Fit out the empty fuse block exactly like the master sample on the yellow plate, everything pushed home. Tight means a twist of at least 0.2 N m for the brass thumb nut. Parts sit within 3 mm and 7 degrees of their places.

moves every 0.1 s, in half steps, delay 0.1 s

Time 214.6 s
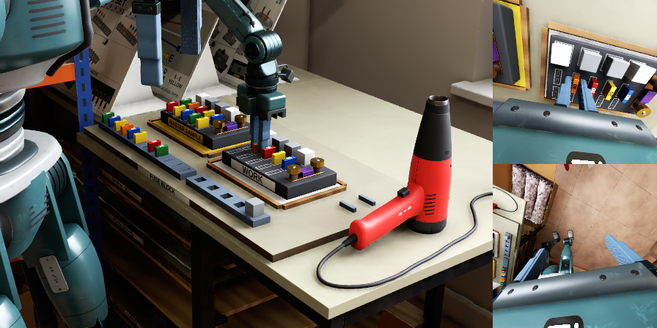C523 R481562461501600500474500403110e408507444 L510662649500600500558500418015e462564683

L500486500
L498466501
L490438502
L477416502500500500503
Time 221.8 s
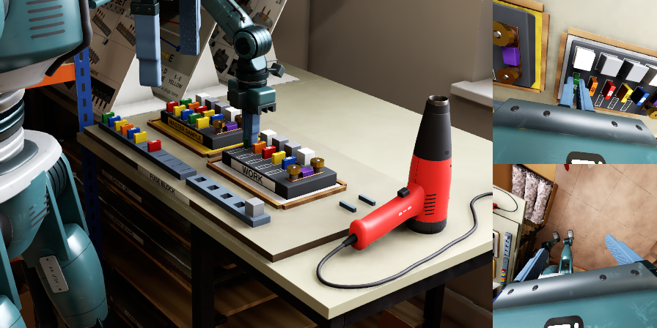C523 R481562461501600500474500403110e408507444 L506662656500600500558500418008e456561686

hold
L500514500
L500510500
L500506500
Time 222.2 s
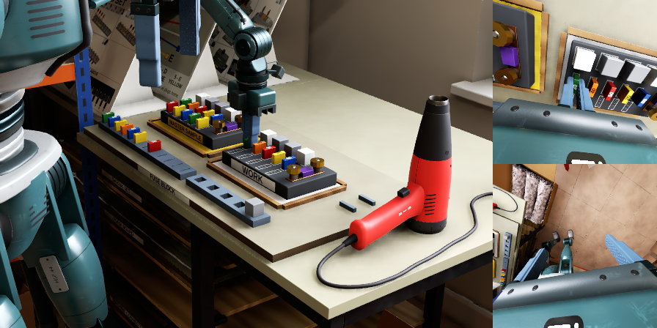C523 R481562461501600500474500403110e408507444 L506662656500600500558500418008e456561686

L500502500
hold
hold
L500502500500500500510
L500502500500500500507
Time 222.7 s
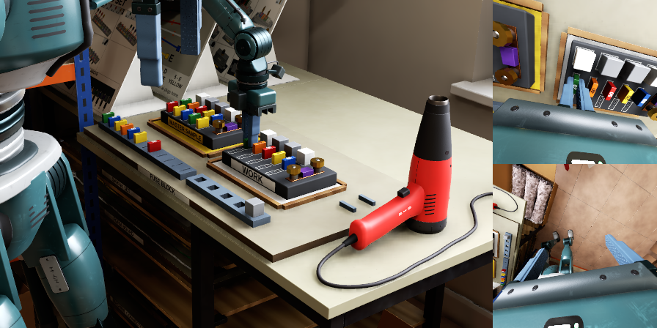C523 R481562461501600500474500403110e408507444 L506662656500600500558500418008e456561686

L500500500
hold
L500496500
L500486500
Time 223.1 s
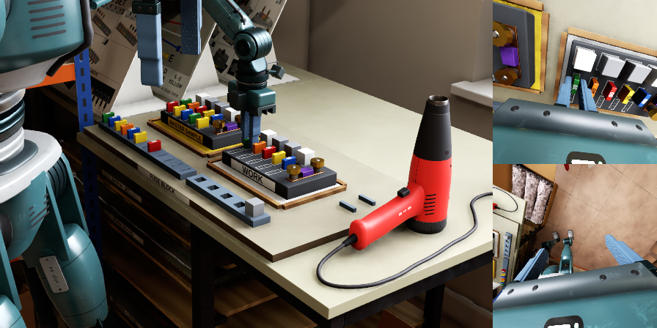C523 R481562461501600500474500403110e408507444 L505662656500600500558500418015e456561686

L500468500
L494440502
L487416505500498500503
L464414512e427474515
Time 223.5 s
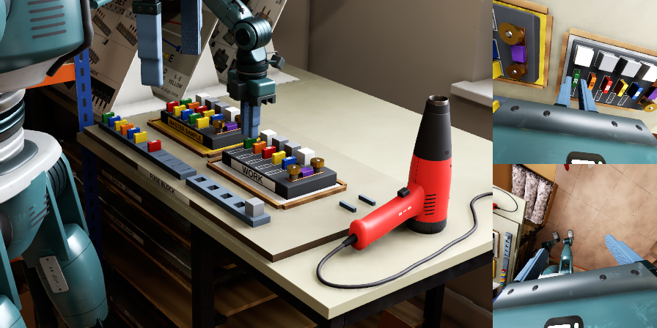C523 R481562461501600500474500403110e408507444 L505655656500600500558500418015e452559687

L441424519498500501500e408474512
L418448525
L404474529
L396488530
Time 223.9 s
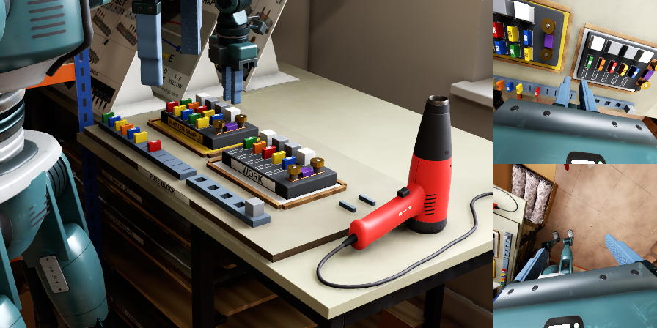C523 R481562461501600500474500403110e408507444 L493639660501600500558500419018e433552690

L394496530e395462478
L396500531e400464470
L396504531e408462463
L400516530e421466462
